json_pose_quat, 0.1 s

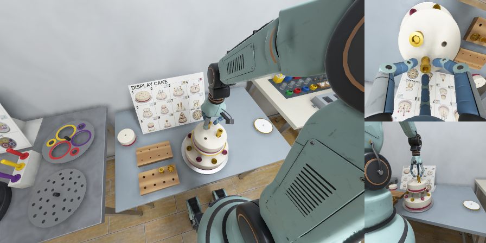R 346 -20 237, -1 0 -100, 26 97 0, 38, tips 0 -27 146, 23 13 146, -24 14 146. Base. Camera 44 191 746, 55 -15 -82, -27 -96 0
{"arm": {"position": [0.346, -0.020, 0.237], "rotation": [0.003, -0.131, -0.991, 0.001], "gripper": 0.038, "thumb": [0.000, -0.027, 0.146], "index": [0.023, 0.013, 0.146], "middle": [-0.024, 0.014, 0.146]}, "base": [0.000, 0.000, 0.000]}

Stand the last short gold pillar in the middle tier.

{"arm": {"position": [0.345, -0.016, 0.253], "rotation": [0.003, -0.135, -0.991, 0.001], "thumb": [0.000, -0.026, 0.146], "middle": [-0.024, 0.013, 0.146]}}
